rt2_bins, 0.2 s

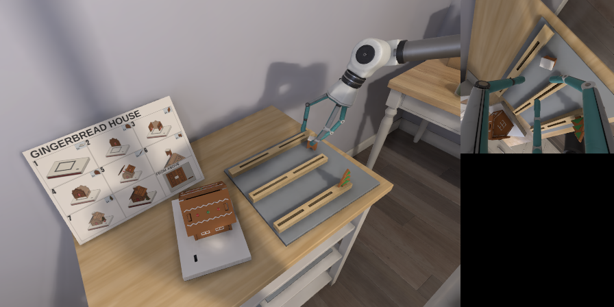R 472 -431 103, 26 32 -91, -96 1 -27, 62, tips 0 -38 199, 32 19 199, -32 18 200. Base. Camera 124 200 691, 57 -45 -68, -68 -73 -9

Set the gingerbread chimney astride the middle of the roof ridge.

0 130 113 123 105 120 144 165 128 128 128 128 128 128 128 128 128 128 128 128
